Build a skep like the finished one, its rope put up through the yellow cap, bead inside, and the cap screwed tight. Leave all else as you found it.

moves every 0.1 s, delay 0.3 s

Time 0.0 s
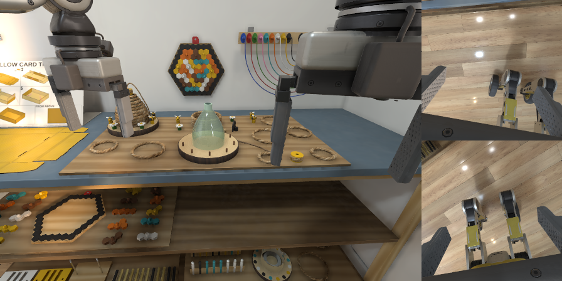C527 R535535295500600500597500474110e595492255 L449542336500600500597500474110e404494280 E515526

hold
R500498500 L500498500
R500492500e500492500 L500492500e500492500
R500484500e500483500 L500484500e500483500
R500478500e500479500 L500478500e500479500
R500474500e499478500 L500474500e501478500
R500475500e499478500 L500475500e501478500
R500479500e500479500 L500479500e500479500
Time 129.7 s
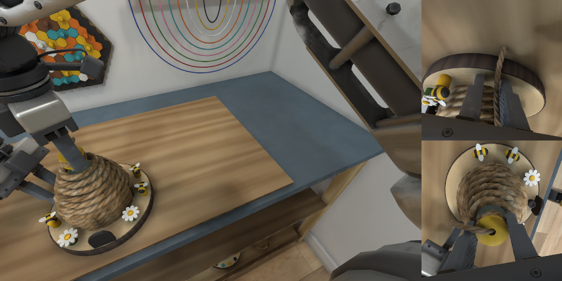C544 R443567306500600501570500429037e513495304 L422599307550586496507500600020e382540239 E476543

hold
R500501500499500500511
R500501500499499500500
R499500501500498500500
R499500501500497500500
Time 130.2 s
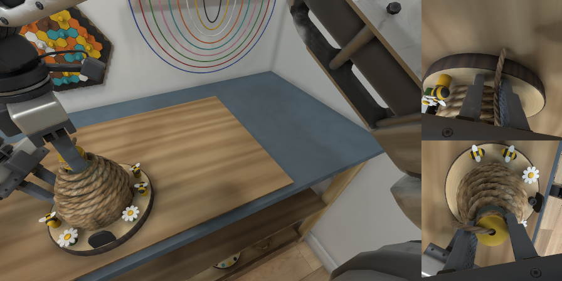C544 R443567305500600500568500427048e513495304 L422599307550586496507500600020e382540239 E476543

R499500500500493500500
R499500500500478500500
R499500500500462500500
R499500501500453500500
R499500501500450500500e502510507
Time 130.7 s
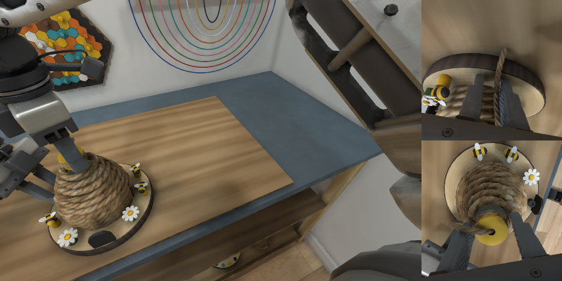C544 R443567305500600500576500435048e513496304 L422599307550586496507500600020e382540239 E476543

R500501500500449500500
R500500500500449500500e501509506
R500500501500449500500
R499500501500449500500e500509505
R500501500500449500500
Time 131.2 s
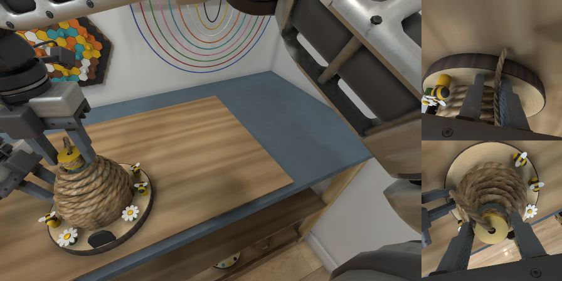C544 R443567305500600500598500520048e514501309 L422599307550586496507500600020e382540239 E476543

R500501500500449500500
R500501501500449499500e499508504
R499500501500449499500
R499500500500449500500
R500501500500450500500e501507503
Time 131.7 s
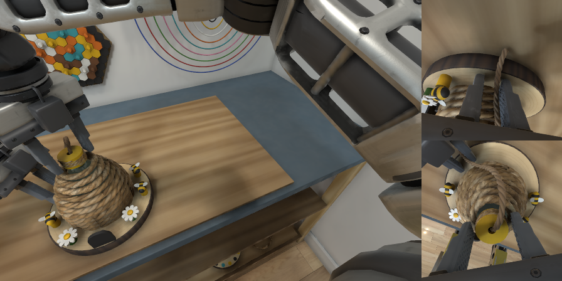C544 R443567305500600500529500596048e515508312 L422599307550586496507500600020e382540239 E476543

R500500501500450500500
R500500501500449500500e500505502
R500501501500449500500
R499500500500450500500
R499500500500455500500
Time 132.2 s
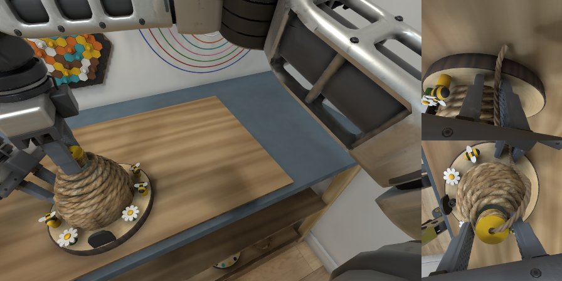C544 R443567305500600500446500584048e515511314 L422599307550586496507500600020e382540239 E476543

R500500500500462500500e499503501
R500501500500478500500
R500501501500493500500
hold
hold
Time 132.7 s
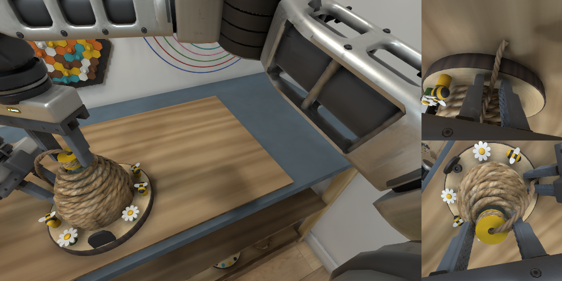C544 R443567305500600500401500517048e514514315 L422599307550586496507500600020e382540239 E476543

hold
hold
R499500500500500500479
hold
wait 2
R500500500500510500500
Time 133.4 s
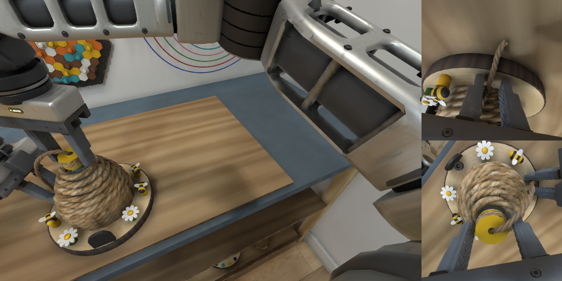C544 R443567305500600500401500516036e514515315 L422599307550586496507500600020e382540239 E476543

R500500500500530500500
R500500500500544500500e500494498
R500500500500549500500
R500501500499551500500e500491497
R500501500500552500500
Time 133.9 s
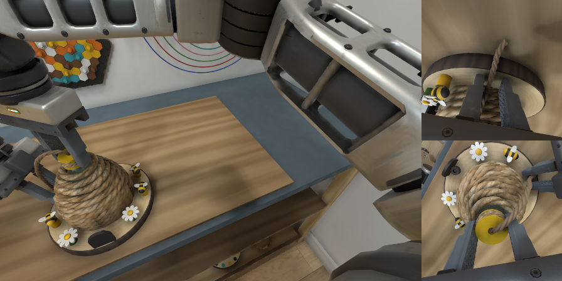C544 R443567305500600500407499536036e515514315 L422599307550586496507500600020e382540239 E476543

R500501500500552500500
R500501500499552500500e500492497
R500501500500552500500
R500501500500552500500
R500501500499552500500e500492496
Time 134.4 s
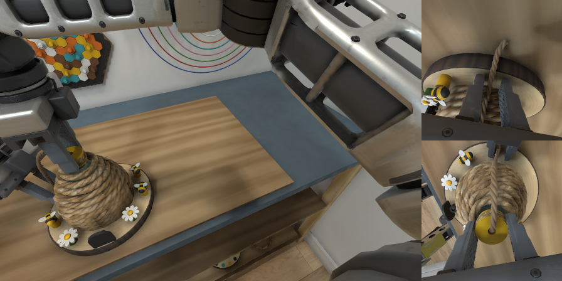C544 R443567305500600500486500599036e515509313 L422599307550586496507500600020e382540239 E476543

R500501500500552500500
R500501500500552500500
R500501500499552500500e499490494
R500501500500552500500
R500501500500552500500
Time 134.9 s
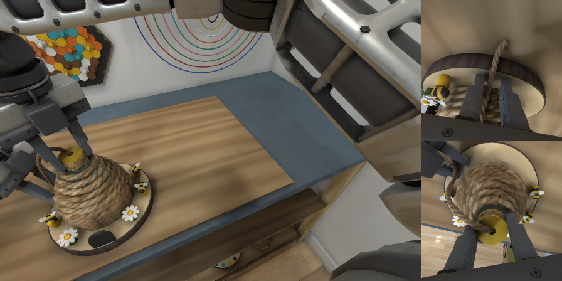C544 R443567305500600501576500566036e514505311 L422599307550586496507500600020e382540239 E476543

R500501500500552500500e499490493
R500501500500552500500
R500501500500549500500e498489491
R500501500500543500500
R499501500500531500500
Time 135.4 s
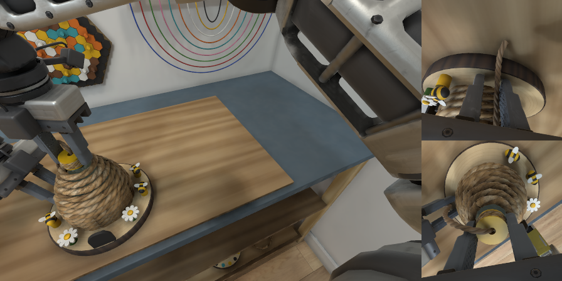C544 R443567305500600500598500482036e514500308 L422599307550586496507500600020e382540239 E476543

R499501500500514500500
hold
hold
R499501500500499500511
R499501500500498500500
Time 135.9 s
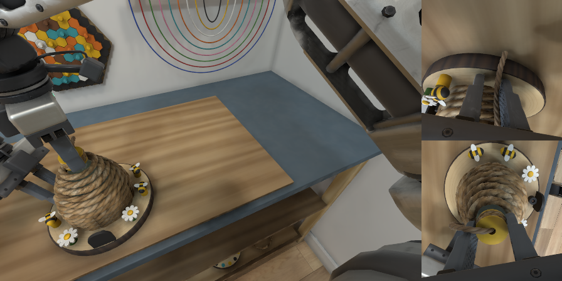C544 R443567305500600500567500426036e513496305 L422599307550586496507500600020e382540239 E476543

R500500501500497500500
R500500501500493500500
R500500501500477500500
R500500501500461500500e502506506
R500501500500453500500
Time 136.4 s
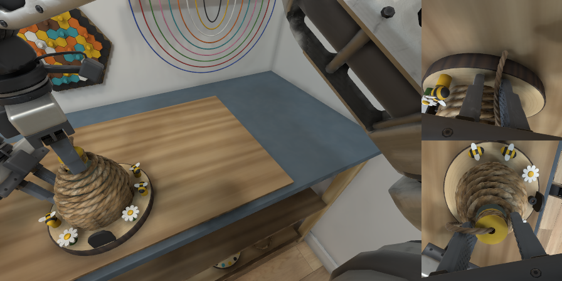C544 R443568305500600500570500428047e513497305 L422599307550586496507500600020e382540239 E476543

R499501500500450500500
R500501501499449500500e501510507
R500500501499449500500
R500500501500449500500
R499500501500449500500e500509505
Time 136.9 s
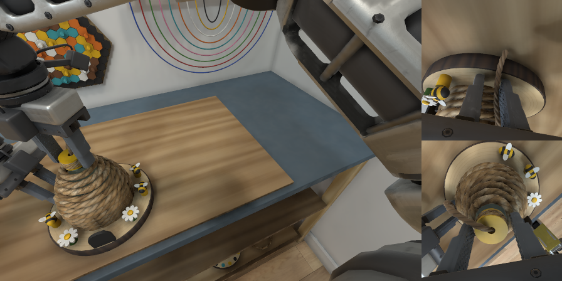C544 R443568305500600501599500489047e514501308 L422599307550586497507500600020e382540239 E476543

R499500500500449500500
R500501500500449500500
R500501501500449500500e500508504
R500500500500449500500
R499500500500449500500
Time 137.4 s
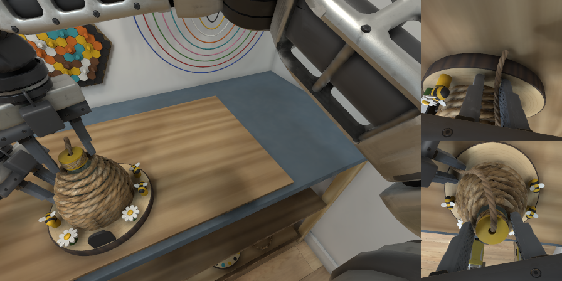C544 R443567305500600500565500576047e514506312 L422599307550586497507500600020e382540239 E476543

R500501501500449500500e500507503
R500500501500449500500
R500500500500449500500
R499500501500449500500e499506502
R499501501500450500500
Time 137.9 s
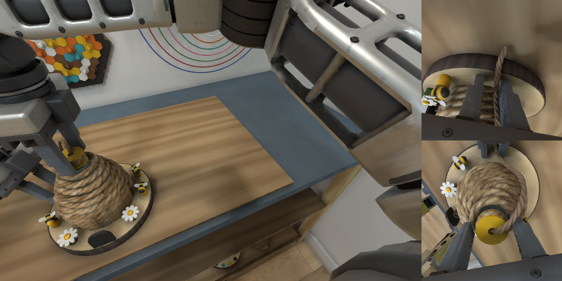C544 R443567305500600500464500593047e515511314 L422599307550586496507500600020e382540239 E476543

R500500500500455500500
R500501500500462500500e500504501
R500500500500478500500
R500500500500493500500
hold
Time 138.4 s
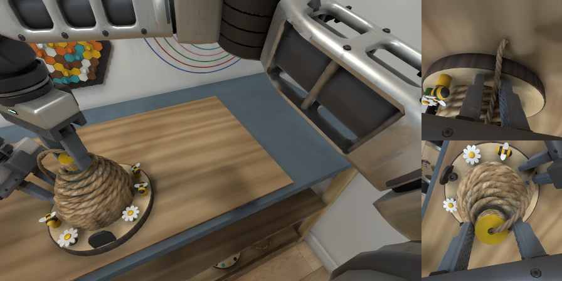C544 R443568305500600500407500536047e514515315 L422599307550586497507500600020e382540239 E476543

hold
hold
R499500501500500500479
hold
hold
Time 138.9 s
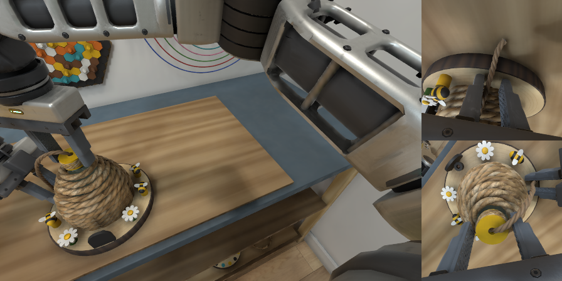C544 R443567305500600500401500517047e514515315 L422599307550586497507500600020e382540239 E476543

hold
R500501500500503500500
R500501500500520500500
R500501500500538500500
R500501500500547500500e500491497
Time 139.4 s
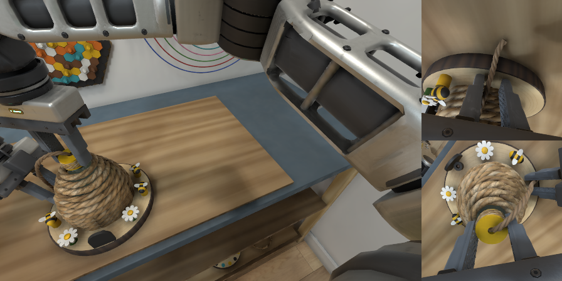C544 R443567305500600500401500517035e514515315 L422599307550586496507500600020e382540239 E476543

R500501500500550500500
R500501500500551500500
R500501500500552500500e500492497
R500501500500552500500
R500501500500551500500
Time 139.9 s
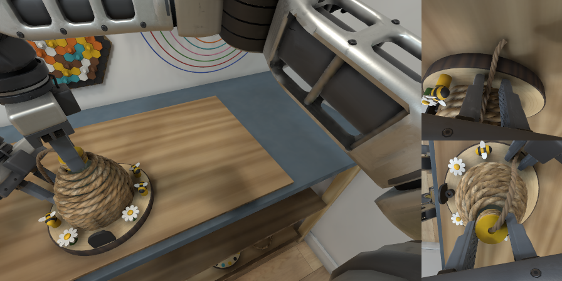C544 R443567305500600500441500581035e515512314 L422599307550586496507500600020e382540239 E476543

R500501500500551500500e499492496
R500501500500552500500
R500501500500552500500e499490495
R500501500500551500500
R500501500500551500500
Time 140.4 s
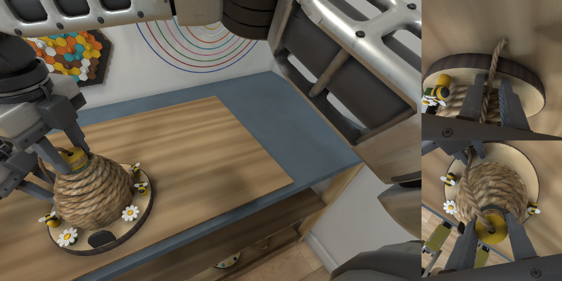C544 R443567305500600500535500594035e515508313 L422599307550586496507500600020e382540239 E476543

R500501500500551500500e499491494
R500501500500552500500
R500501500500552500500e498489493
R500501500500551500500
R500502500500550500500e498490492
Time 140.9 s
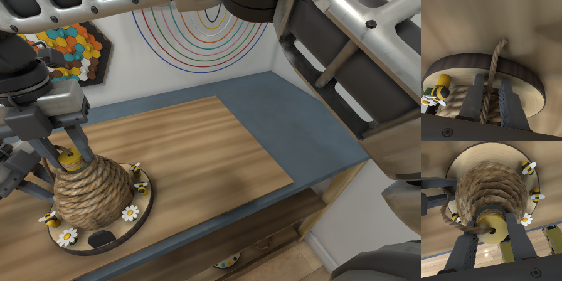C544 R443567305500600501599500513035e514502309 L422598307550586496507500600020e382540239 E476543

R500502500500546500500
R499502500500538500500
R499501500500522500500
hold
R500501500500501500500
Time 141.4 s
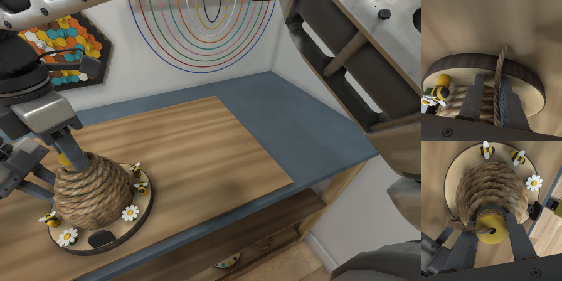C544 R443568305500600500578500437035e513498306 L422599307550586496507500600020e382540239 E476543

hold
hold
R499501500500499500512
R499501500500498500500
R499501500500496500500
R500500501500492500500e501499500
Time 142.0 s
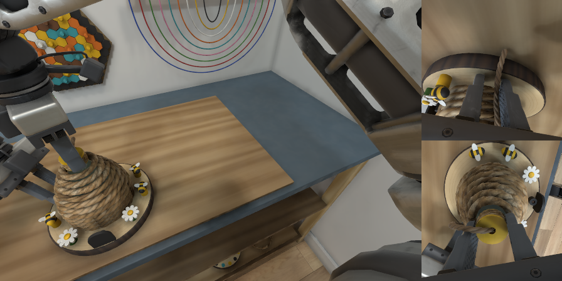C544 R443568305500600500569500428037e513497305 L422599307550586496507500600020e382540239 E476543

R500500501499477500500
R500500501500459500500
R500501501500449500500e502510508
R500501500500446500500
R499500500500445500500e501510507
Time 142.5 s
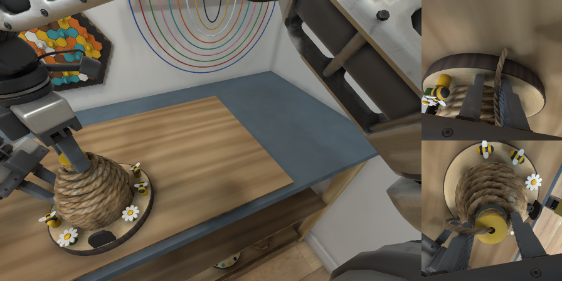C544 R443568305500600500586500449047e513498306 L422599307550586497507500600020e382540239 E476543

R500500501500445500500
R500500501500445500500e501510506
R500501501500445500500
R499501500500445500500e499509504
R499500500500445499500
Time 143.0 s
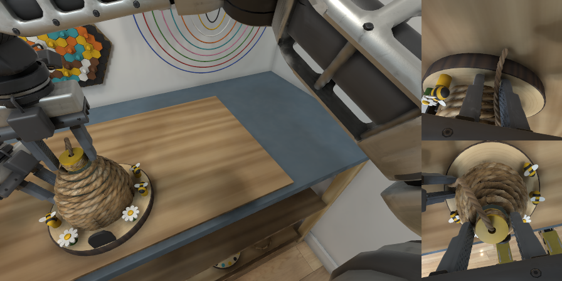C544 R443568305500600500588500548047e514504311 L422599307550586497507500600020e382540239 E476543

R499500500500445500500e499507503
R500500501500445500500
R500500501500450500500
R500501500500459500500
R500501500500476500500
